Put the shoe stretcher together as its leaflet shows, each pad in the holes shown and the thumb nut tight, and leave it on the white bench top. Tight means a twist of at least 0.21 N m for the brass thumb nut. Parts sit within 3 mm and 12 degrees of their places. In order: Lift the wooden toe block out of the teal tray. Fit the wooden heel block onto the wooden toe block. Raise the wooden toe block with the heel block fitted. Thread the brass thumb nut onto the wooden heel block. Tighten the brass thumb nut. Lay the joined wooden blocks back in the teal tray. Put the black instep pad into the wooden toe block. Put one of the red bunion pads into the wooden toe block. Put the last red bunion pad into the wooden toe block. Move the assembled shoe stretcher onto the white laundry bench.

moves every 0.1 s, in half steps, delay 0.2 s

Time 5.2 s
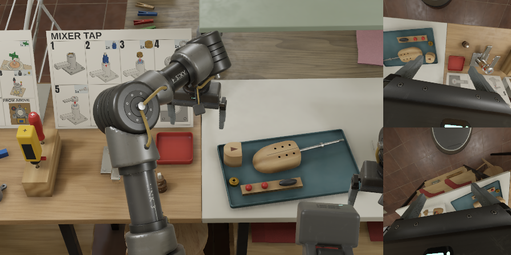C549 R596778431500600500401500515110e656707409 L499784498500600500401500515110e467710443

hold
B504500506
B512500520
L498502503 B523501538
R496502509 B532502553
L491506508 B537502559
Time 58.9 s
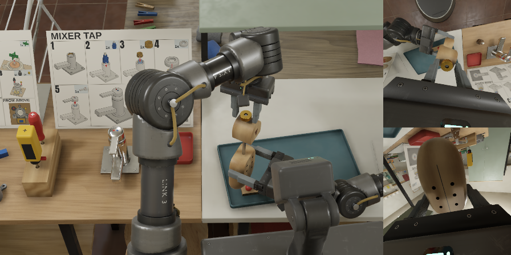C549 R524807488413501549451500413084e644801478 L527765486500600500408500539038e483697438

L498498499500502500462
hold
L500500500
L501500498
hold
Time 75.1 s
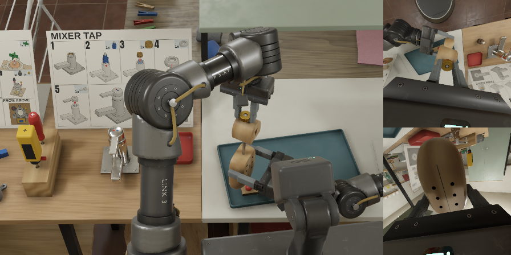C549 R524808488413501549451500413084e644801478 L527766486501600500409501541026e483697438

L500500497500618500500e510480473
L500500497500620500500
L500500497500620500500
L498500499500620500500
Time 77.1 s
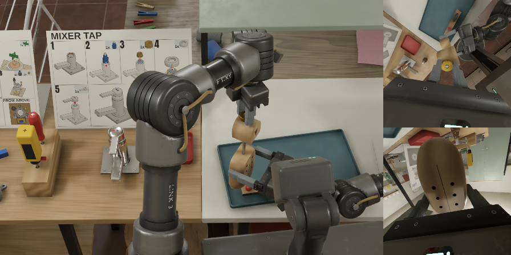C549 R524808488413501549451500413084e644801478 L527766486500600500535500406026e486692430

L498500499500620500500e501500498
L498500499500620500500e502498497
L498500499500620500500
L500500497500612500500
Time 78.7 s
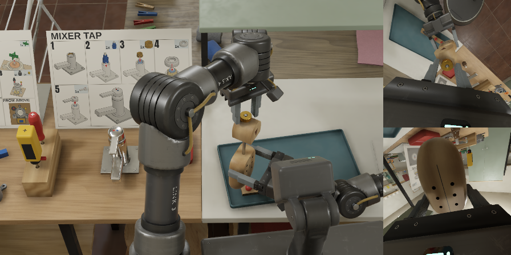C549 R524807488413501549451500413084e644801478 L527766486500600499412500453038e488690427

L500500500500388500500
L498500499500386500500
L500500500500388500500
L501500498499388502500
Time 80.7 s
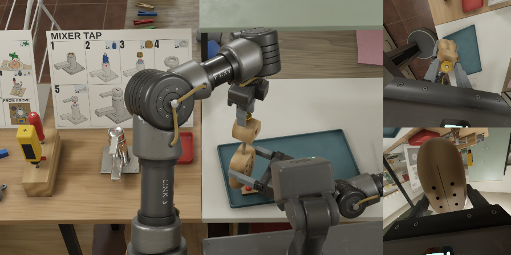C549 R524807488413501549451500413084e644801478 L527766487500600500535500594038e483696437

L500500497500394500500
L500498500500430500500
L500500500
hold
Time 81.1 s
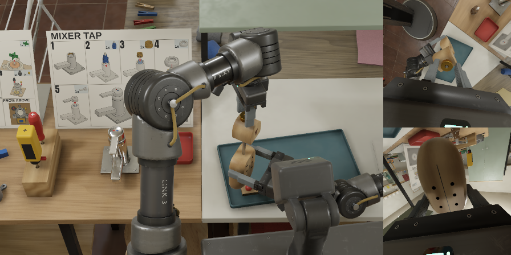C549 R524807488413501549451500413084e644801478 L527766486500600500462500593038e483697437

hold
hold
L500498500500500500462
L500500500
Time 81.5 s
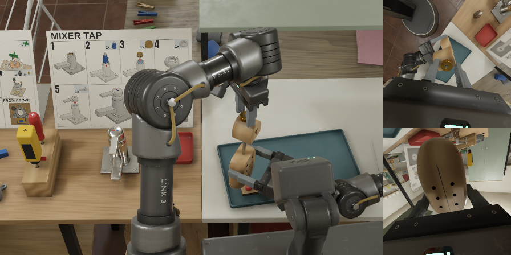C549 R524807488413501549451500413084e644801478 L527766486500600500457500590038e483698438

hold
hold
hold
hold
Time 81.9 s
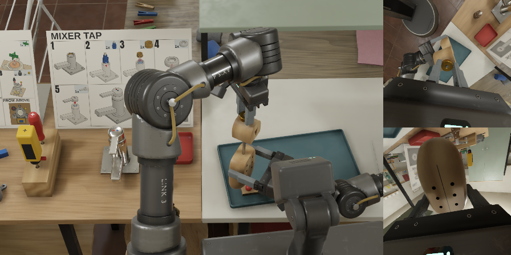C549 R524808488413501549451500413084e644801478 L527766486500600500457500590027e483698438

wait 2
L501498498500546500500e506488485
L501498498500592500500
L500498497500618500500
L500500497500620500500
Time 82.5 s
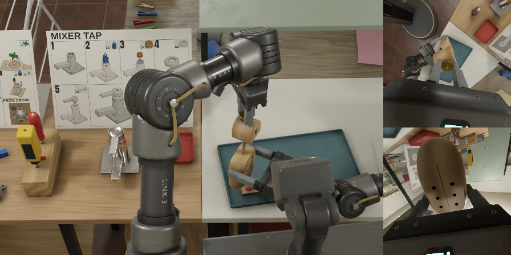C549 R524808488413501549451499413084e644801478 L527766487500600500475501597026e483697437

L498500499500620500500
L500500500500618500500
L500500500500618500500
L500500497500620500500e507492488
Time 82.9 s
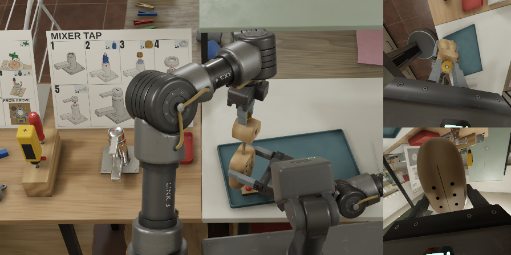C549 R524808488413501549451500413084e644801478 L527766486501600500554500584026e485694433

L500498497500620500500e502498497
L498500499500620500500e499500502
L497500500500620500500e503500500
L500500500500620500500e502498497
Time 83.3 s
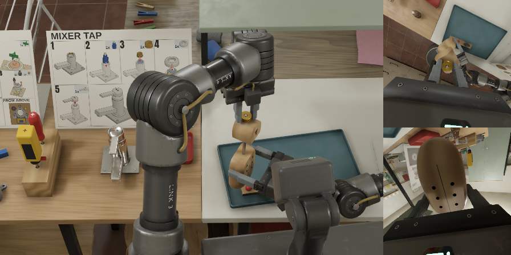C549 R524807488413501549451500413084e644801478 L527766486500600500598500518026e486692430

L500500500500618500500e504500498
L500498497500618500500e502500501
L498500499500620500500e500502500
L498500499500616500500
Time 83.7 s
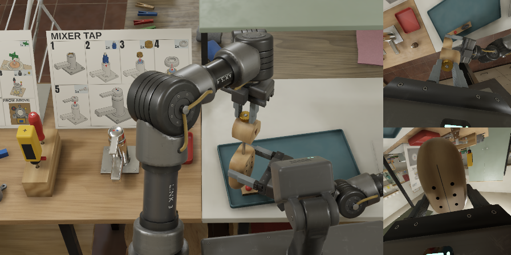C549 R524808488413501549451500413084e644801478 L527766486500600499580499440026e486692430

L498500499500590500500e502498497
L501498498500560500500
L501498498500544500500e499502504
L500500500500540500500
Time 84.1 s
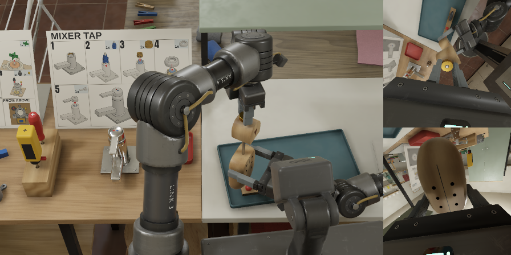C549 R524808488413501549451500413084e644801478 L527766486500600500522499403026e486692429

L500500500500540500500e496502505
L498500499500540500500
L498500499500540500500
L498500499500540500500
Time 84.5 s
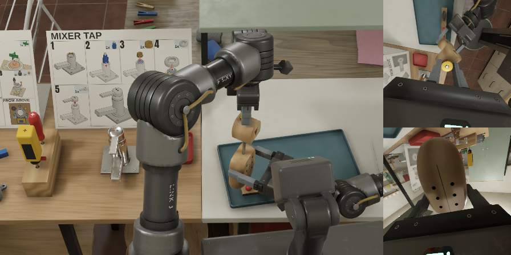C549 R524807488413501549451500413084e644801478 L527766486500600500494500400026e486692430

L501498498500532500500e500502500
R500498500500500500500 L500500500500498500500e500500500
R500500500 L500500500
hold
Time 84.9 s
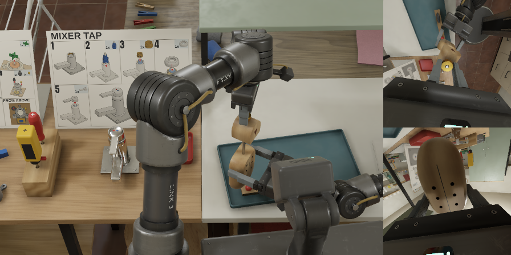C549 R524807488413501550450500413084e644801478 L527766486500600500473500404026e486692430

hold
hold
L498500499500508500500e496502505
L498500499500518500500e497504508
L500500497500526500500
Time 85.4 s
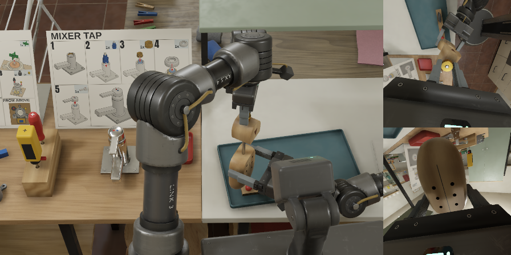C549 R524808488413501549451500413084e644801478 L527766487501600500478500402026e486691430

R500498497 L501498498500526500500
L501498498500518500500
hold
hold
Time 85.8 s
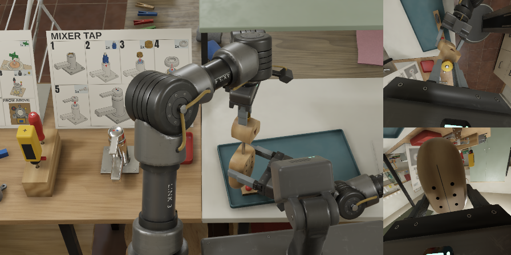C549 R524808489414501551449500414084e643802478 L527766487501600500466500406026e485692430

R498498499499494502500 L498500499500504500500
hold
hold
hold
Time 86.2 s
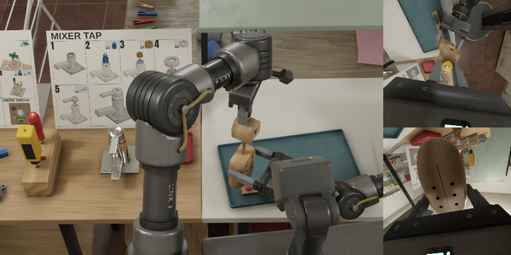C549 R524808489414501550450500414084e643802478 L527766487501600500463500407026e486692430

R500500497500500500516
L501500498
hold
hold
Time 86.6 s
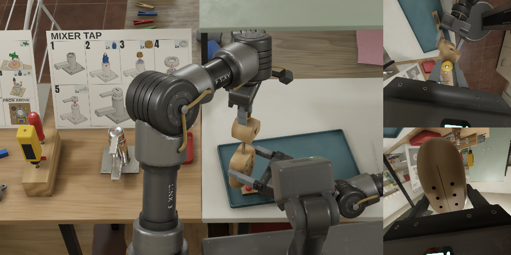C549 R524808489414501550450500414084e644801478 L527766487501600500463500407026e485692430

hold
hold
R501494498
R501482498
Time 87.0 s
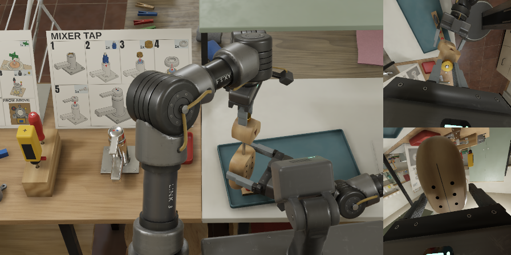C549 R524808488413501550450500413100e644801478 L527767487501600500462500408026e486692430

R502466497
R504452495
R504448495
R502456497
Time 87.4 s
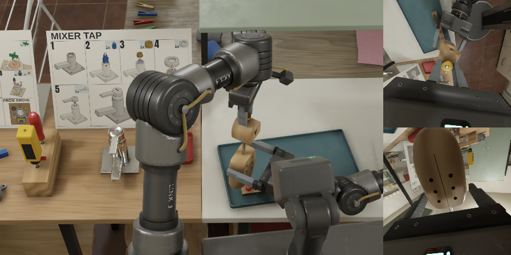C549 R524803488413501550450500413100e644799479 L527766487501600500462500408026e486692430

R501472498
R501488498
hold
hold
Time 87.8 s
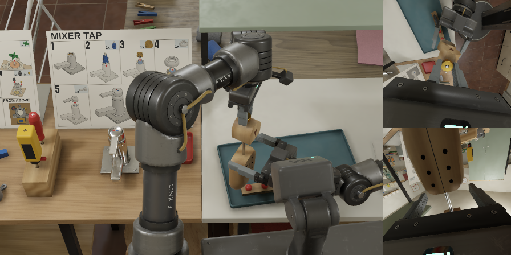C549 R525796488413501550450500413100e645791481 L527766487501600500462500408026e486692430

R500500500500500500460
R500500500500500500460
R500500500500500500460
R500500500500500500460
R500500500500500500473
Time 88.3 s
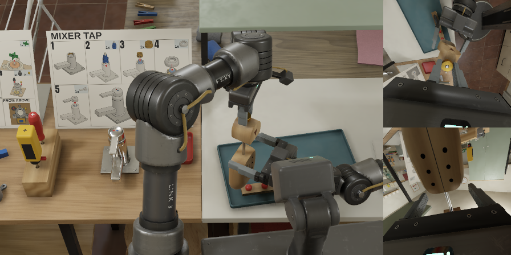C549 R525796488413501550450500413091e645790481 L527766487501600500462500408026e486692430

hold
R500498497
hold
hold
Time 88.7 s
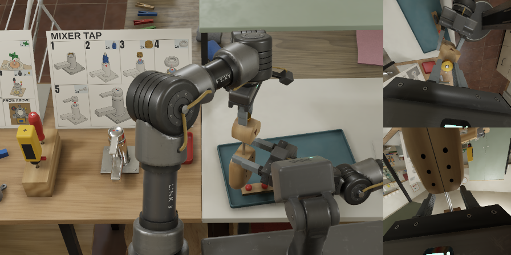C549 R525796488413501550450500413060e645790481 L527766487501600500462500408026e486692430

R500500500
R500500500500500500460
R500500500500500500460
R501500498500500500464
